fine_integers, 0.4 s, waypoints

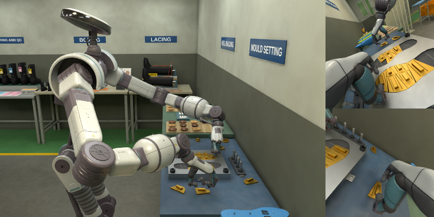R 605 -271 847, -1 0 -100, 100 -10 -1, 26, tips 24 26 133, 25 90 135, 8 54 93. L 712 47 866, -6 -9 -99, 0 100 -9, 23, tips 24 -28 133, 25 -87 135, 8 -56 80. Base. Camera 439 -1426 1547, -2 97 -26, 100 1 -1
60507,-27105,84711,-23257,-21082,139,2569,2416,2607,13310,2471,9012,13504,827,5421,9321,71232,4707,86601,-102,-30819,1357,2283,2405,-2812,13310,2513,-8702,13472,846,-5568,7952,0,0,0

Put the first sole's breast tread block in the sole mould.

60447,-27080,84646,-23255,-21081,156,2574,2428,2581,13310,2469,8988,13523,824,5423,9333,73941,11701,87488,5594,-30558,1123,2688,2410,-2523,13285,2462,-9094,13465,846,-5497,9194,-3,11,2
